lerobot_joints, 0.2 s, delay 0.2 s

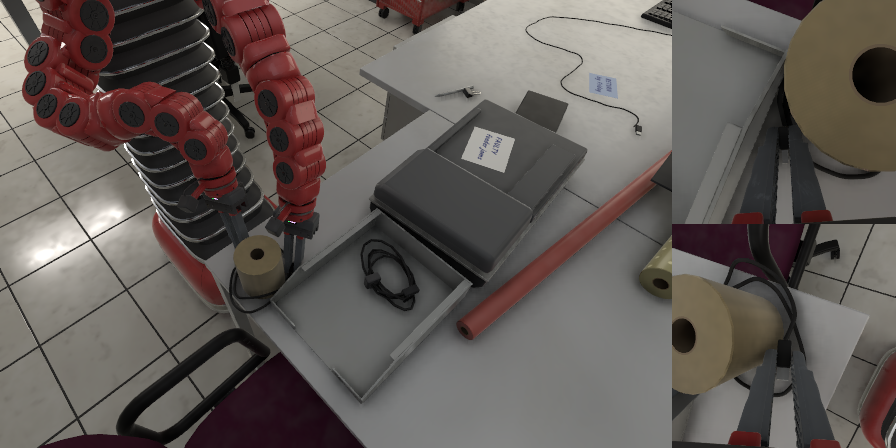R joints -13 1 29 32 44 -33 -62, 531 -166 46, 38 -10 -92, -90 -25 -35, 14. L joints -59 29 25 -9 25 -14 109, 628 -114 22, 16 -28 -94, -89 -46 -2, 9. Torso joints 704. Camera 981 -352 730, -42 43 -80, 69 72 2
{"right_j1.pos": -12.8, "right_j2.pos": 0.5, "right_j3.pos": 29.1, "right_j4.pos": 32.1, "right_j5.pos": 44.3, "right_j6.pos": -32.8, "right_j7.pos": -61.7, "right_grip.pos": 18, "left_j1.pos": -58.8, "left_j2.pos": 29.3, "left_j3.pos": 24.8, "left_j4.pos": -9.4, "left_j5.pos": 25.1, "left_j6.pos": -13.8, "left_j7.pos": 108.7, "left_grip.pos": 11, "t1.pos": 703.7}

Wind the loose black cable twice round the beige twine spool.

{"right_j1.pos": -0.5, "right_j2.pos": 0.6, "right_j3.pos": 30.6, "right_j4.pos": 32.6, "right_j5.pos": 52.4, "right_j6.pos": -30.8, "right_j7.pos": -77.7, "right_grip.pos": 0, "left_j1.pos": -58.7, "left_j2.pos": 29.2, "left_j3.pos": 24.7, "left_j4.pos": -9.4, "left_j5.pos": 25.4, "left_j6.pos": -13.8, "left_j7.pos": 108.6, "left_grip.pos": 0, "t1.pos": 704.5}
